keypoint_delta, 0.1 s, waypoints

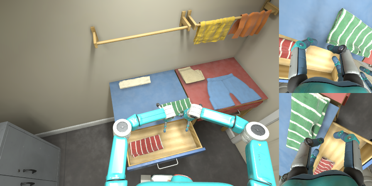R 291 996 454, 2 96 29, -13 29 -95, 99, tips 0 -15 123, 36 0 123, 0 98 106, -36 0 124. L 140 998 452, 3 96 29, 12 -29 95, 102, tips 0 15 123, 36 0 123, 0 -101 104, -36 0 123. Base. Camera 1868, -4 83 56, 100 5 0

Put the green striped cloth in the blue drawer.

R513511535473491514506504507t500500500i500500500m500499501r500500500 L517512522473493506506500516t500500500i500500501m500501501r499500501 B502500504
